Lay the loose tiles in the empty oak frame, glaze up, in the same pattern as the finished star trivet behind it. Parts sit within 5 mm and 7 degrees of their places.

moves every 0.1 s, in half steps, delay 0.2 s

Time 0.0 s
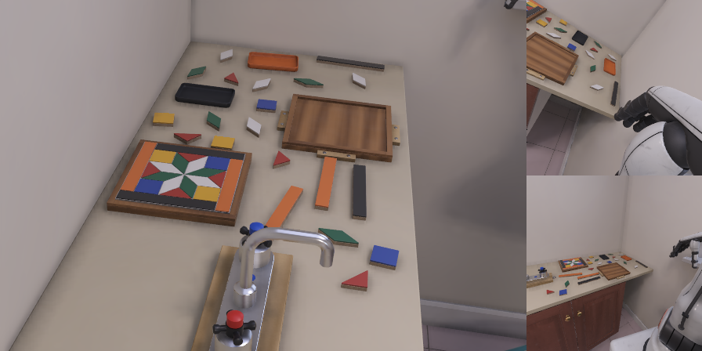C533 R669629645500600501408500540136t521485675i530648677m506649678r482650673l460647646e710559535

hold
Ri499500500m500497500
Ri497500500m500473498r500485502l500497502
Ri494500500m501437479r501441491l502469509
Ri493500499m502423446r502416458l509424494
Rm503444439r503428424l511413455
Rm502476456r501466433l506444432
Rr501494464l502483451
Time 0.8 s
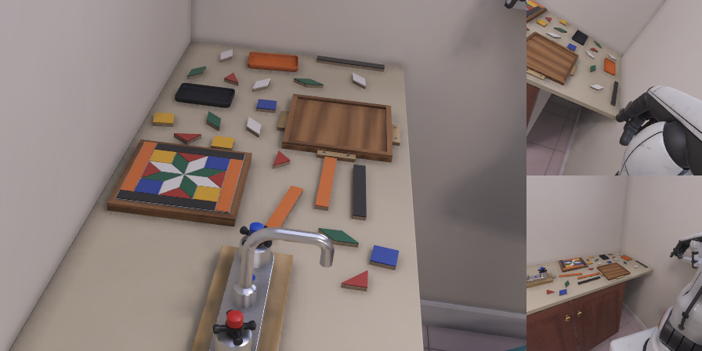C533 R669629646500600501408500540100t521484675i523644678m507567629r484563631l468571639e710559534

Rm500498491l501501480
Ri499501500m500500493r501501497l501501493
R495502494t500506501i499496500l501501495
R484506484t500511501i500490500l500501496
R473512471500498500500t500513501i500488500
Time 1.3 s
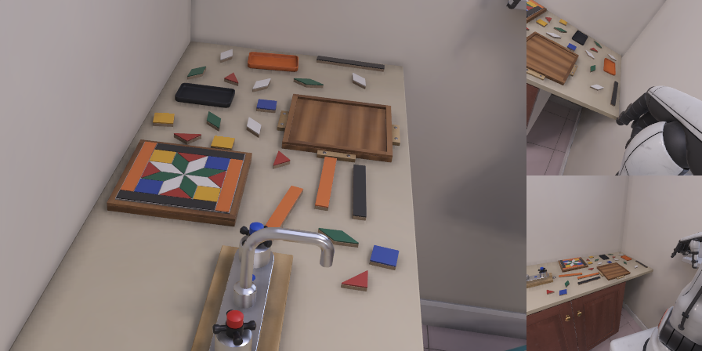C533 R669629645500600501408500540097t521484675i521644678m509562607r486557594l470554587e710559534

R462518461500496500500t500513500i500489500
R455522452500496500500t500512500i500488500
R447524446500496500500t500513500i500488500
R445524444500496500500t500513500i500489500
R444526442498496501500t500512500i500488495
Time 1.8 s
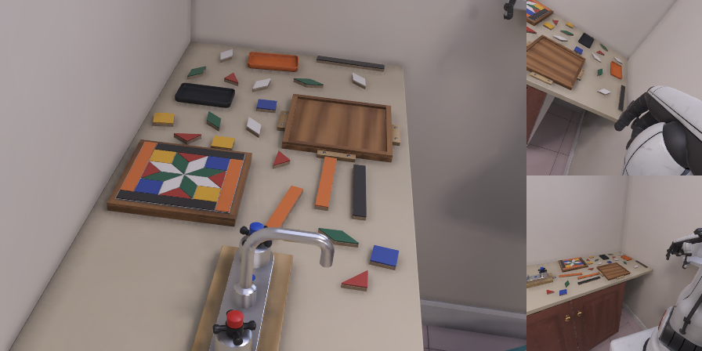C533 R660634636500600500407500538067t522504676i521624678m509562606r486557594l469555585e712559527

R445526444500496503500t500510499i500488489
R445526444501496502500t500509494i501488482
R447526443501496502500t500510486i502489483
R447526443500494503500t500509485i502490490
R445526444t500503491i502491496
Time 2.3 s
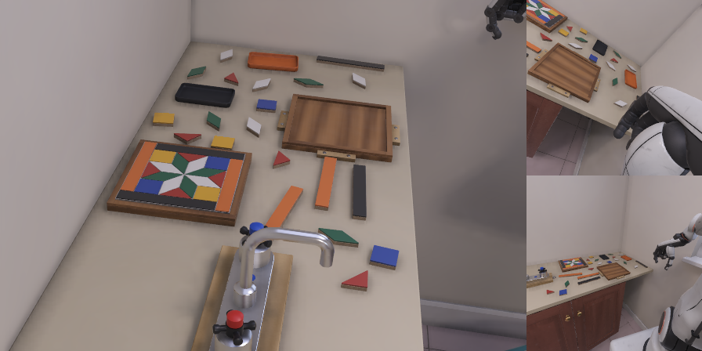C533 R645641621501600501406501534039t522522673i522604663m509562606r486557594l469555585e717561520

R444524445498496501500t501506490i500497499
R444524442498496501500t502510493i500496500
R444526442500496503500t502511495i500498500
R445524444500496503500t500500503i501496499m500500499
R445524444498494501500t500505500i502489496m500500496r500500497l501501497
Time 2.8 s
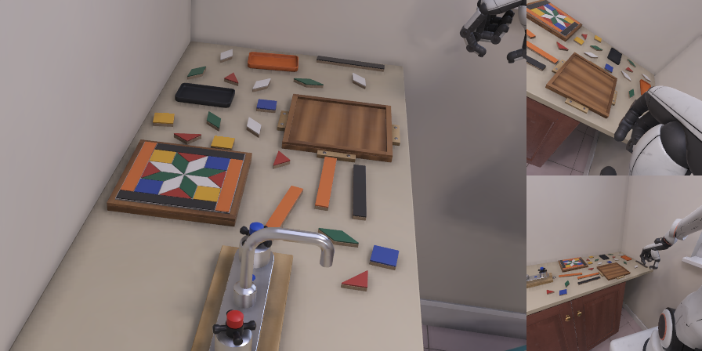C533 R630648606501600501405501530021t523535655i524594657m509562605r486557594l469555585e723561520

R445524444t500498499i500499500m500500501r500499500l501500500
R445526444500496503500t501502497i499502501m500500502r500500501
R445524444500496503500t501501499r500500502
R445524444500496503500
R444524445500496503500
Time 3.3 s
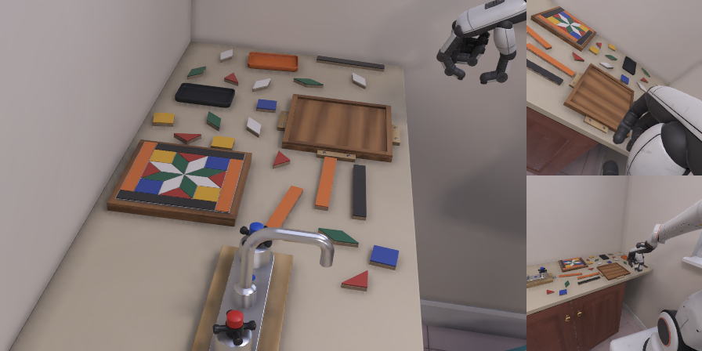C533 R614655591501600501403501526017t524538655i525591656m509562605r486557593l470555584e724561526

R445524444498494501500t500501500
R444522445
R444524445500496503500
R444524442500496503500
R445524444500496503500
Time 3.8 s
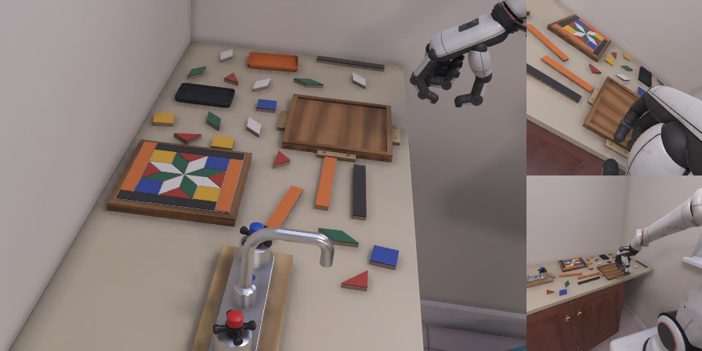C533 R599662576501600501403501522015t524540655i524592656m509562606r486557594l470555585e717559533

R447522446500496503500
R447524446498496501500
R443524444497496503500
R444524445497496503500
R444524445500496503500
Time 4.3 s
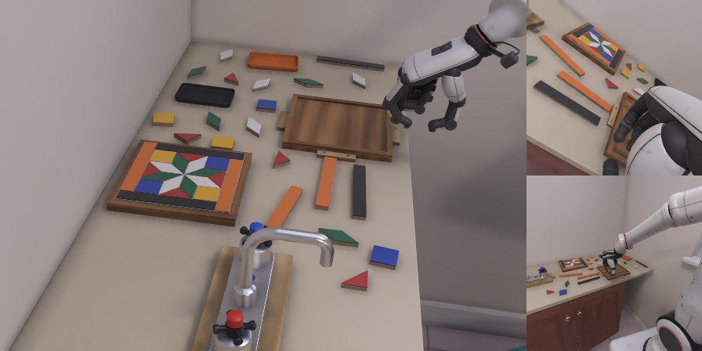C533 R584669560501600501402501518015t524541655i524592656m509562606r486557594l470555585e705559537

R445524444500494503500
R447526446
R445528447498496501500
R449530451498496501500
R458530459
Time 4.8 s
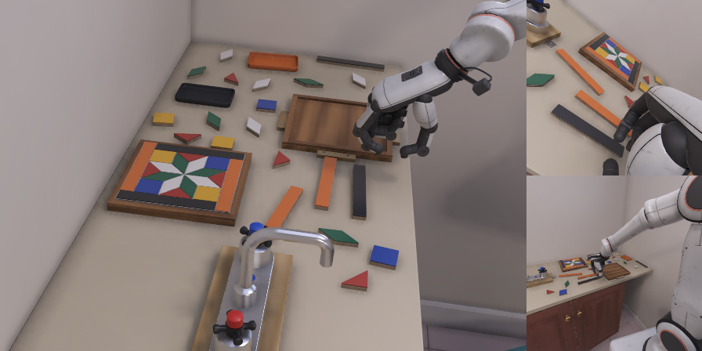C533 R569676545501600500401501514015t524541655i524592656m509562606r486557594l470555585e689561538

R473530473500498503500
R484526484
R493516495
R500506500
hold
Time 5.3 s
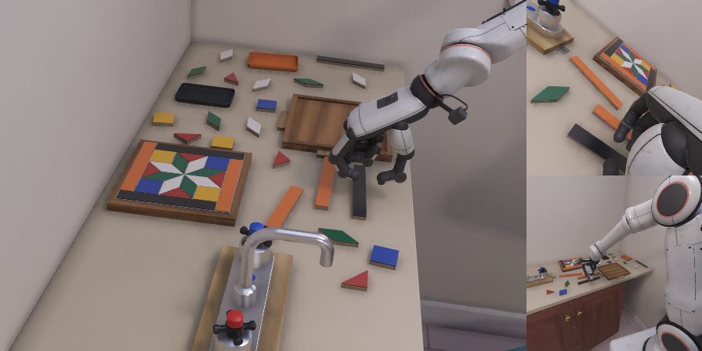C533 R559684536501600501401501512015t524541655i524592656m509562606r486557594l470555585e680564536

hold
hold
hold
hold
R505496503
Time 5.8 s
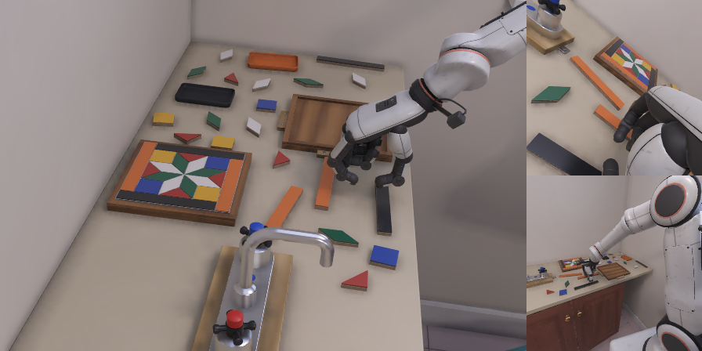C533 R559684536500600500401500512015t524541655i524592656m509562606r486557594l470555585e680564536

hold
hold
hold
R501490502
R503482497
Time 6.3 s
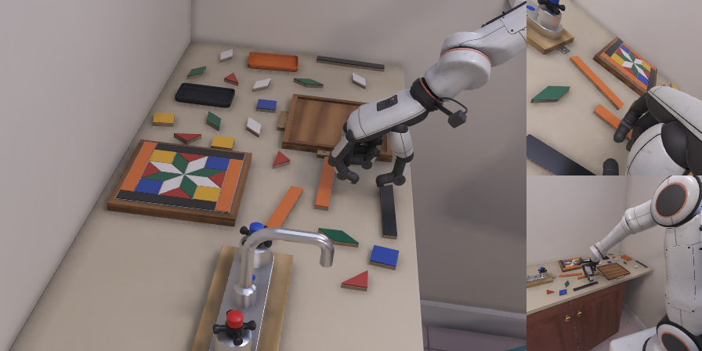C533 R560684537500600500401500512015t524541655i524592656m509562606r486557594l470555585e680564537

R516484484
R531494469
R542512457
R542524457498498501500
R531530469
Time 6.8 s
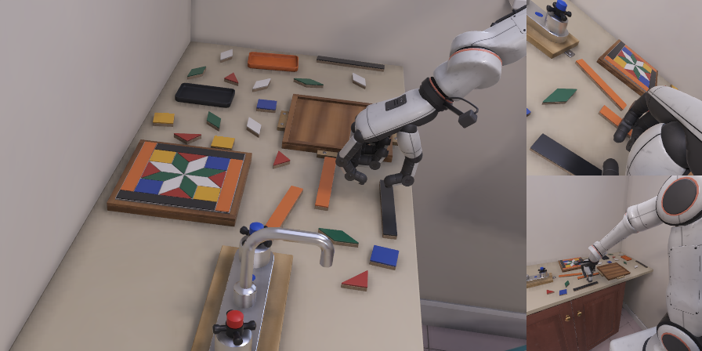C533 R565683531500600500401500512015t524541655i524592656m509562606r486557594l470555585e685563535

R517528486
R508520494
hold
hold
hold
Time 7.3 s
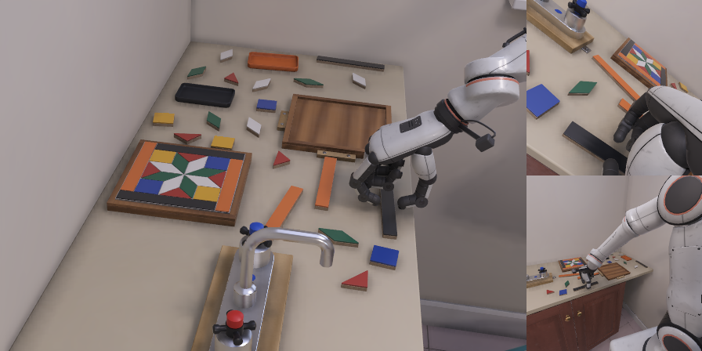C533 R569689526499600500401499511015t524541655i524592656m509562606r486557594l470555585e685563534

R501508502
R501518502
R501516502
hold
hold
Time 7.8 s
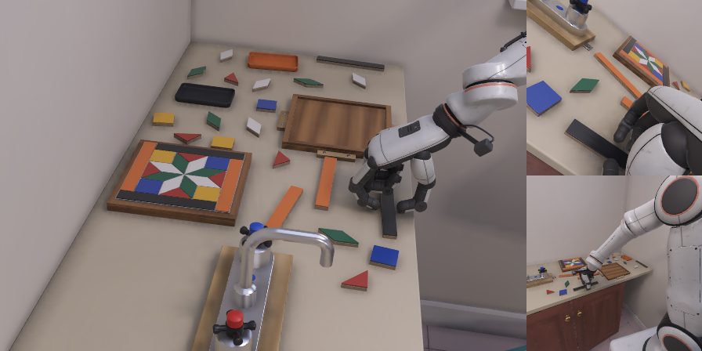C533 R569692526500600500401500511015t524541655i524592656m509562606r486557594l470555585e683563534

Rt500503500i500497500
Rt500505500i500495500
Ri501495500
Rt500503500i501495500
Rt500502500i501495500
Rt500499500i500499500
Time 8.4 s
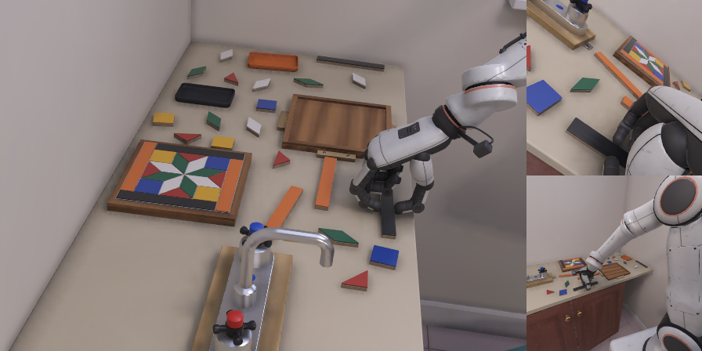C533 R569692526500600500401500511008t524545655i525588657m509562605r486557594l470555585e683563534

Rt500502498i500497498m500500498r500500499l500500499
Rm500500497r500500497l500501497
Rt500504498i500495498m500500496r500500496
Rm500500497l500501497
Rm500500497r500501498
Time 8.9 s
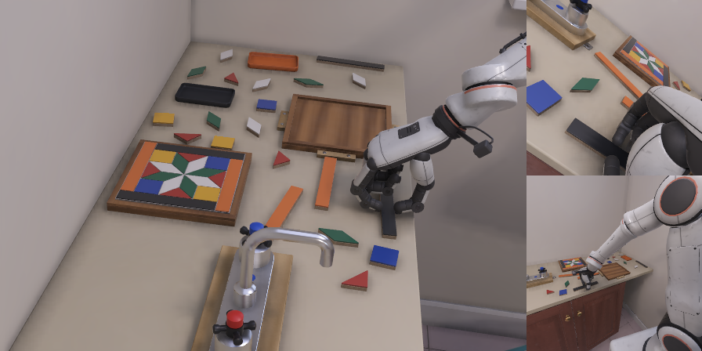C533 R569692526500600500401500511007t524545654i525586656m509562603r486557591l470556582e683563534

Rt501505499r500501498l501500498
Rt501506498i501495498m500500498r500501498
R503498503i501494498m500500498r500500498l501500498
R503492503
R501482504t501508497i501493497m500501498r500501498l500501498
R502462512
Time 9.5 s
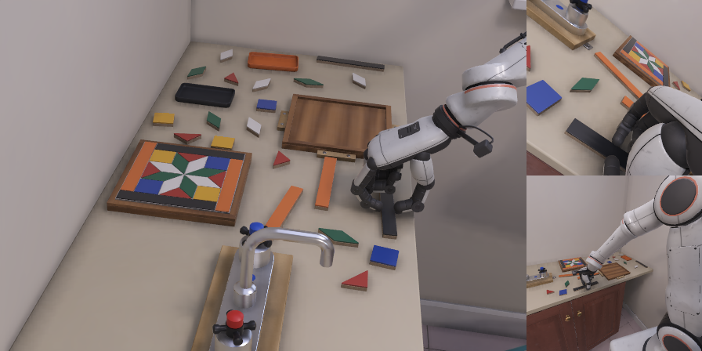C533 R569691526500600500401500511007t524545655i525585657m509562598r486558587l470556579e683563534

R506448526t501509496i501491496m500500498r499501498
R512446555
R517456580499502498500t501511496i502490496m500500498r500501498l500500499
R517470595
R518480602t501512496i502489495m500501498r500501498l501501498
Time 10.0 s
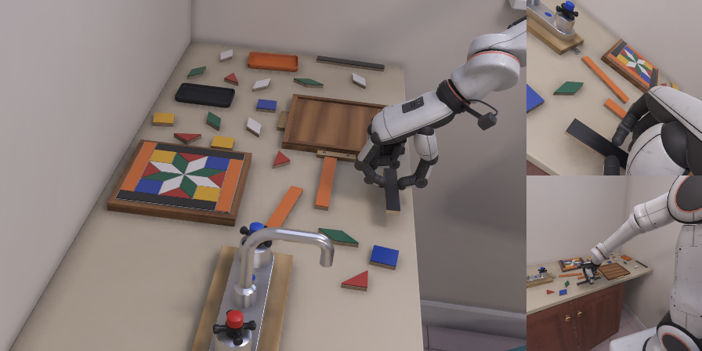C533 R571680537499600499401500512007t524545655i525585657m509562596r486559585l469557577e692561537

R518488602502502499500
R519492604t501513495i502488494m500500498r499500498l501501498
R519498604
R519502604t502514493i503487493m500500498r500501498
R519506604503502500500
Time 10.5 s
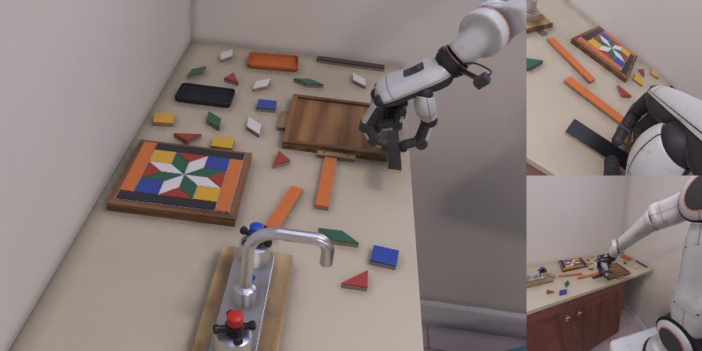C533 R576677564500600499401500513007t524545655i525585657m509563593r486560582l469559575e694560541

R518510602t502515493i503486493m500501498r500501498l500500499
R516516591500502500500t502516493i502485492m500501498l500500498
R514522577
R511524551503502500500
R507526528
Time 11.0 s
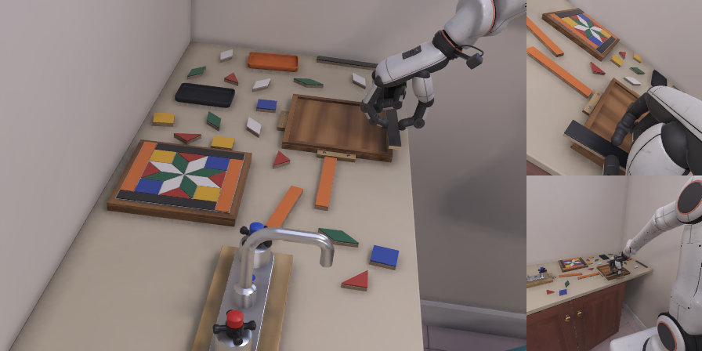C533 R580681590500600498401500514008t525545655i526585657m509564590r486560580l469559573e689562548

R503516510
Rm500500499r500501499l500501500
hold
hold
hold
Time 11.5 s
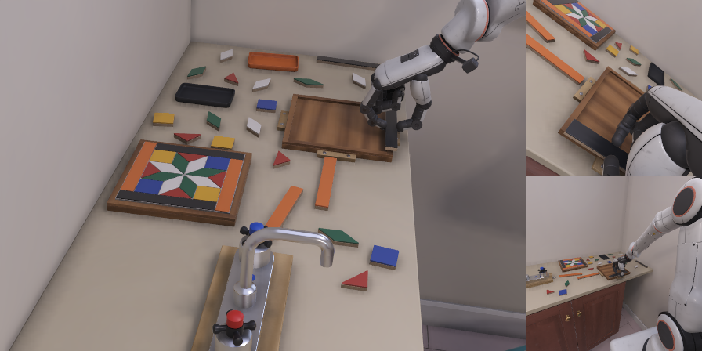C533 R580685594500600500401500515008t525545655i526585657m509564589r486561580l468559573e687563550

hold
R502498496
hold
hold
hold
R505498506
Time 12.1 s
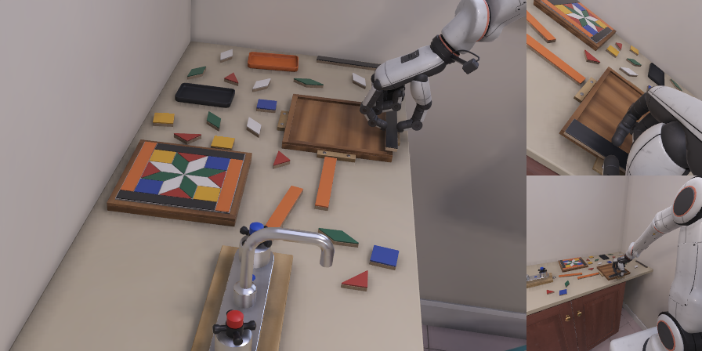C533 R580685593500600500401500515008t525545655i526585657m509564589r486561580l468559572e687563550

R507500512497500500500
R506502510
R504506505
R503512500
R503516500
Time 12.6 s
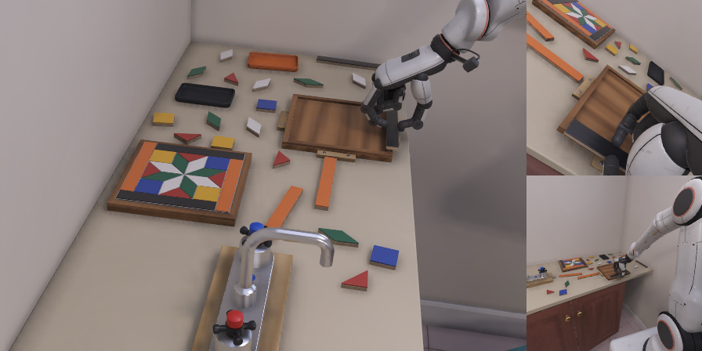C533 R581685595500600499401500515008t525545655i526585657m509564589r486561580l468559572e687563551

R503512497
R506510495t501512495i502489495
Rt500504498i500496498
Rt500499500i500501500
Rt500498500
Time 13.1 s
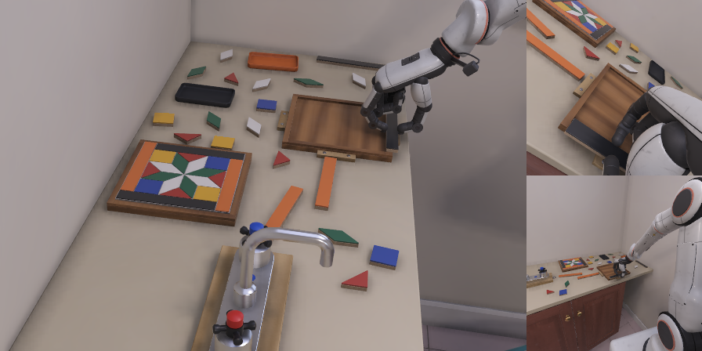C533 R581687595500600499401500515008t524545655i525586657m509564589r486561580l468559572e686563551

Rt500497501i500502501
Rt500496501i500502501
Rt500494501i499506500m500499502r500499502l500499502
Rt500495500i499507499m500499508r500500505l500500504
Rt500499499i499504499m500497511r500497508l501498505
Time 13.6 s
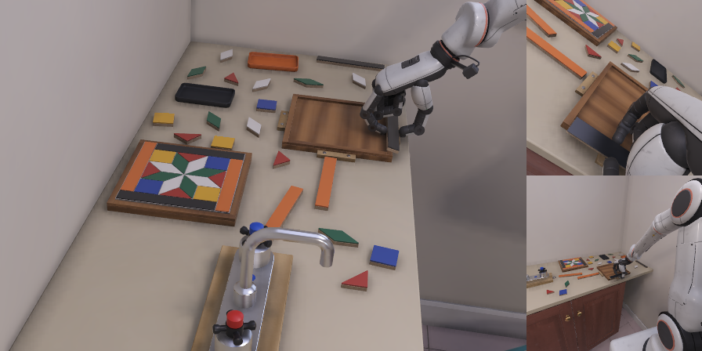C533 R582688594500600499401500515014t524541655i525589657m509564590r486561580l468559573e686564551

Rm500498510r500498505l502497508
Ri500499500m500500508r500496506
Rt500501500r500498505l500500504
Rt500501500m500501503l500500503
Rr500500503
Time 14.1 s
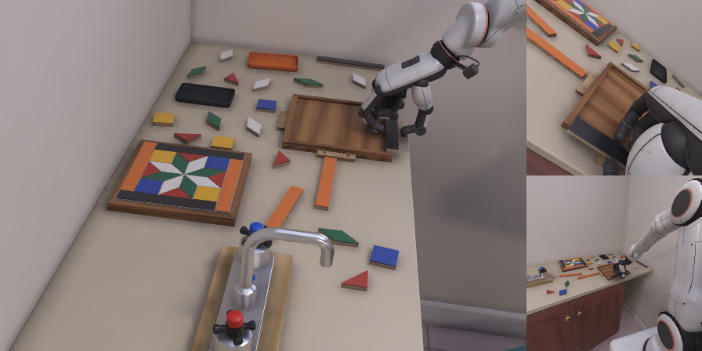C533 R582688594500600499401500515016t524540654i524593656m509562604r486557590l470556582e686564551

Rr500501502
Rm500500501l501499501
R501492502501500502500
R500486503504500502500t500502500i500497500
Rt500504500i501495500
R500496500t500504500
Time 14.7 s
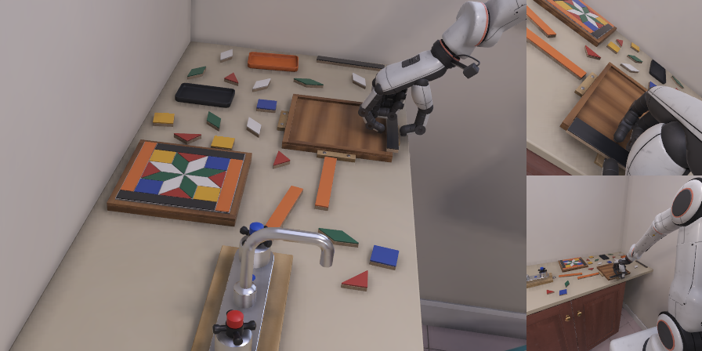C533 R581687595499600500401499515014t525541655i524592657m509562605r486557593l470555585e687563551

Rt500503500i501495500
Rt500502500i500495500
Rt500497500i500495500
Ri500495500
Rt500502499i500498499
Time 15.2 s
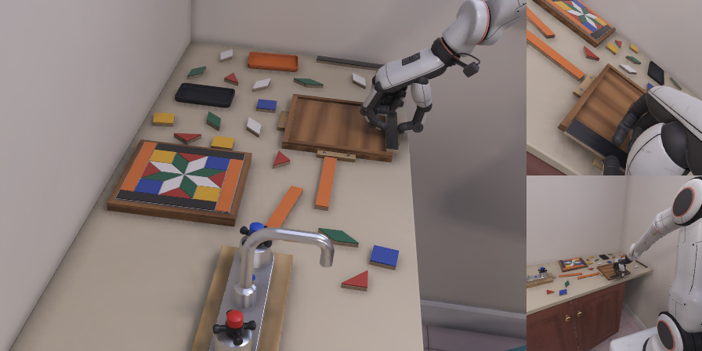C533 R581687595499600500401499515008t525543655i525585657m509562605r486557593l470555585e687563550

Rt500505498i500498498m500500497r500500498l500501498
Rt500507498i500497498m500500496r500500497l500501497
Ri501495498m500500496r500500496l500501497
Rm500500496r500501496l500500497
Rt501507498i501494497m500500497l501500497
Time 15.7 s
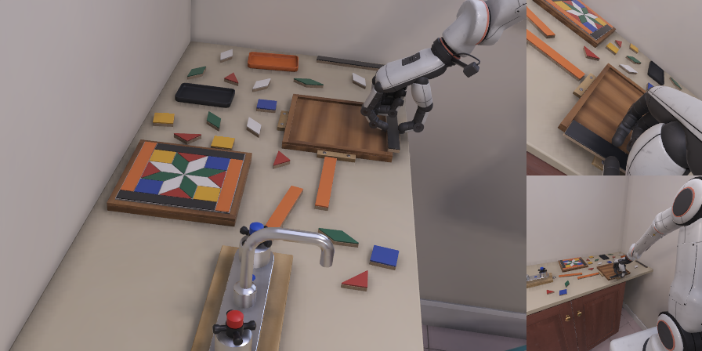C533 R581687595499600500401499515008t524544654i525584657m509562601r486557590l470556582e687563550

R503498500i501493497m500500497r499501497
R503492500t501508498m500500497l500501498
R500484500
R484480503500502500500t501510496i502491496m500500498r500501498l500501498
R470482504502504499500
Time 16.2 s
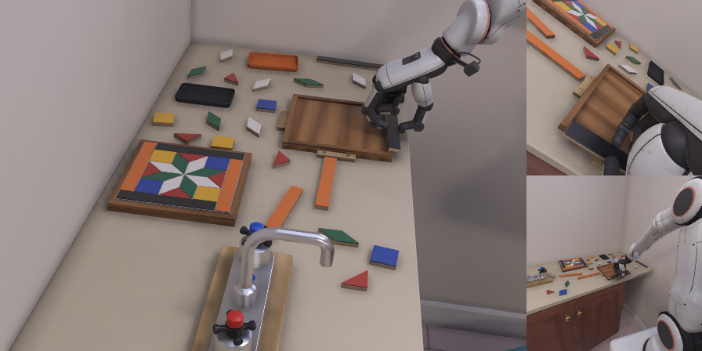C533 R581685595499600500401499515007t524544655i525584657m509562597r486558586l469557578e688563550

R468494506t501511495i502490495m500501498r500501498l501500498
R477504504500502500500
R488504502500502500500t501513495i501489495m500501498r500501498
hold
Rt501514494i502488494m500500498r500501498l500501498
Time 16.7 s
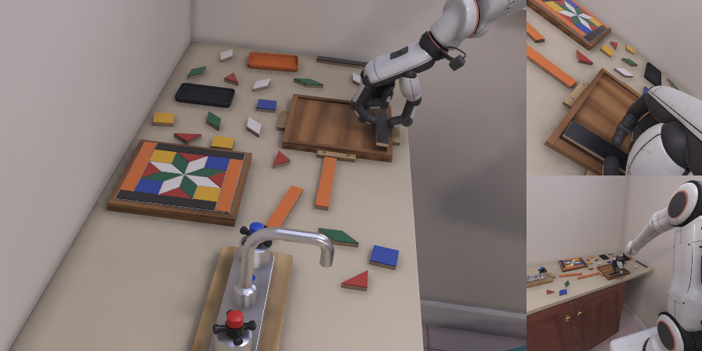C533 R575684596501600501402501518008t524544656i525584657m509563594r486559584l469557576e683564552

R504498499
Rt502515493i503486493m500500498r500501498
R503500500
R501504502502498499500
R503510500t502517492i502485492m500501498r499500498l500501499
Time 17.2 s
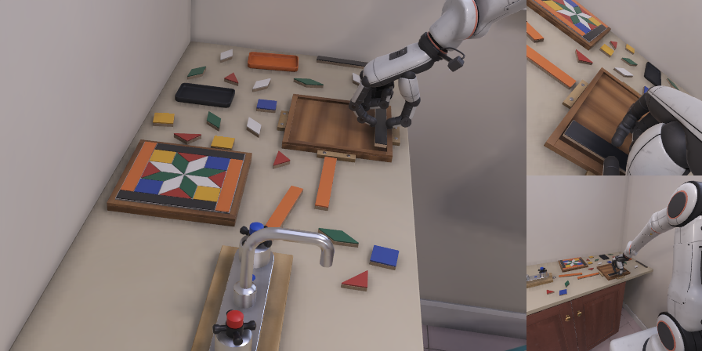C533 R575684596500600501402500518008t524544656i526584657m509563592r486560582l469558574e683564552

R502514499
R505510496
R506506495t501513494i502488494r500501499l501500499
Rt501504498i501496498r500501500l501500500
Rt500499500i500501500m500500501r500500501l500500501
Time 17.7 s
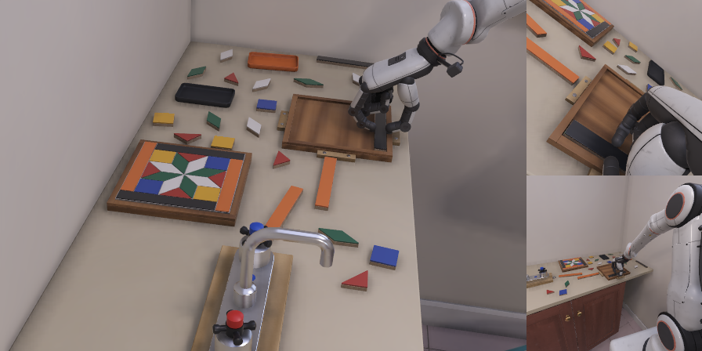C533 R575688596501600501401501517008t524544656i525584657m509564590r485560580l469559573e682565552

Rt500498500l500500501
Rt500497500i500503500
Rt500496500i499506500m500499503r500499502l501499502
Rt500496500i499508500m500499507l501498505
Rt500499499m500498510r501496506l501497507
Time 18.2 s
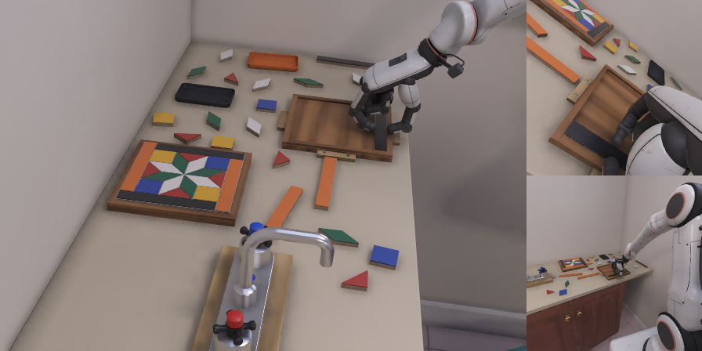C533 R575688595501600502401501517012t524542656i525587657m509564591r486560582l468559574e682565552

Rm499499510r501496506l501498506
Ri500500499m499499507r500496505l500500504
Rr500500503l501500502
Rm500500502r500500503l501500502
hold
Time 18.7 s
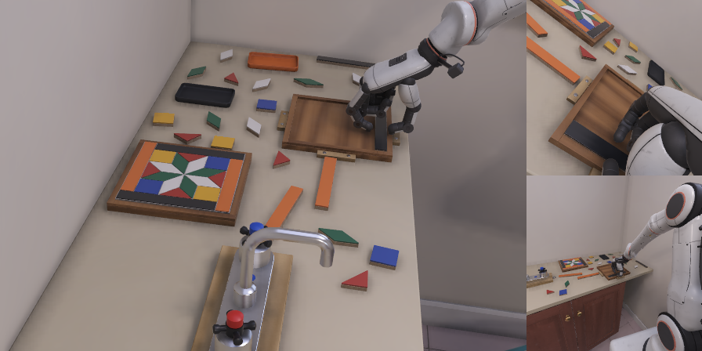C533 R575688595501600502401501517015t524540655i524593656m509561604r486556590l469556582e682565552

Rr500500502l500499502
Rr499501502l500499501
R502496499
R503488500r500501502
R502478499r500501501
R491468486
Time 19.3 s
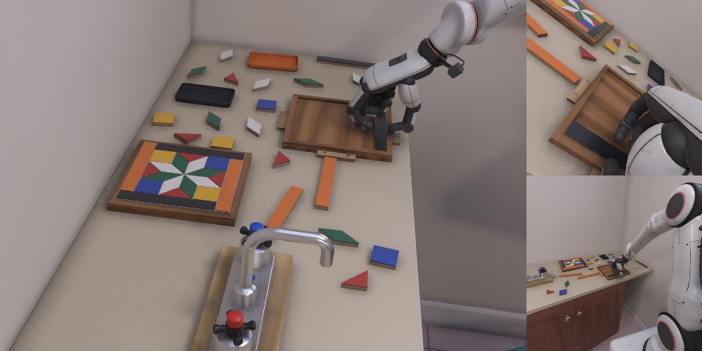C533 R575687595501600502401501517015t524540655i524593656m509562605r486556593l469555584e683565552

R477462467500502500500
R460464440500504500500
R447470421498506501500
R440480412498506501500
R438486411498506501500
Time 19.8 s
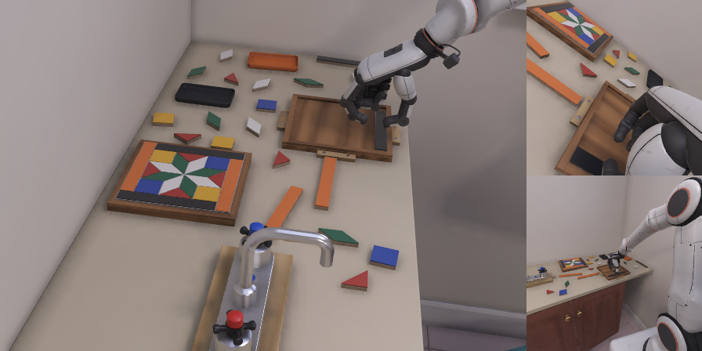C533 R567679584501600501402501520015t524540655i524593656m509562605r486557594l469555584e683564547

R438492411500508503500
R438494411500508503500
R439496408498506501500
R441498411498506501500
R440500412500506503500
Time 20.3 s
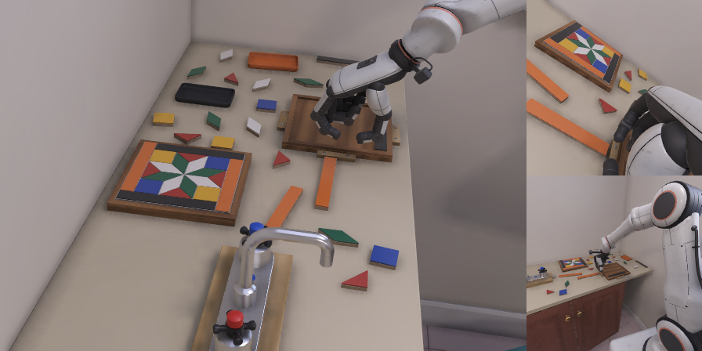C533 R548677557501600500404501526015t524540655i524593656m509562605r486557594l469555584e674567542

R438500411500506503500
R441504414500506503500
R441508411500506503500
R441512411498506501500
R442516415498506501500
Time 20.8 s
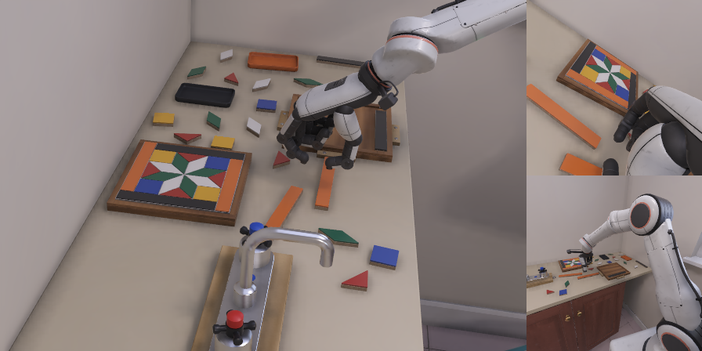C533 R532678535500600501405500532015t524540655i524593656m509562605r486557594l469555584e661574534

R451524429498506504500
R461532441498504504500
R476534462500502503500
R487530482
R498516494
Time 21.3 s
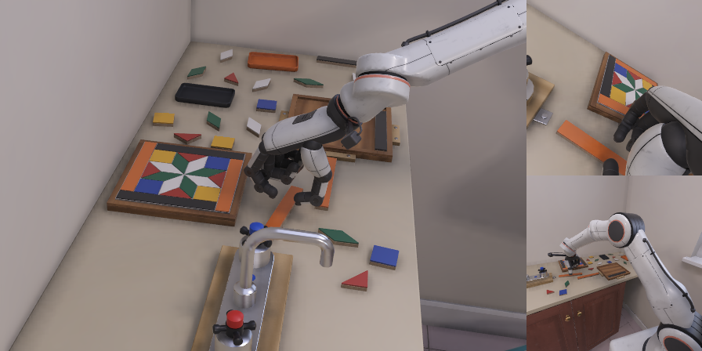C533 R520685517500600500407500536015t524540655i524593656m509562605r486557594l469555584e648585526

hold
R503496503
R503498503
hold
hold
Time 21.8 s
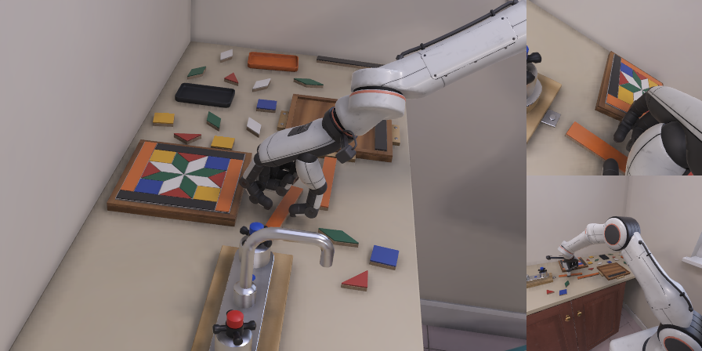C533 R519688516499600500407499536015t524540655i524593656m509562605r486557594l469555584e647586525

hold
R504496505
hold
hold
R503498500
hold
